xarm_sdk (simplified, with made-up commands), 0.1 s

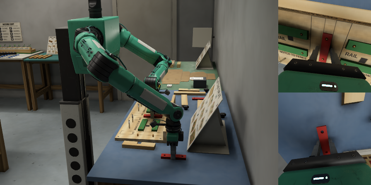R 524 -452 14, 1 0 -100, 0 100 0, 28. L 367 0 34, 0 18 -98, -1 -98 -18, 39. Base. Camera 617 -1685 681, -18 94 -29, 98 18 -3
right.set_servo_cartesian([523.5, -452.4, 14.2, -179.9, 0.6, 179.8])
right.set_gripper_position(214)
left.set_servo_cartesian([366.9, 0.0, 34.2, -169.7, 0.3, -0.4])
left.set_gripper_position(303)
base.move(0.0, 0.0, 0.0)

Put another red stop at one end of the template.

right.set_servo_cartesian([523.8, -452.4, 14.1, -179.9, 0.6, 179.8])
right.set_gripper_position(114)
left.set_servo_cartesian([366.9, -0.9, 36.5, -169.7, 0.2, -0.3])
left.set_gripper_position(306)
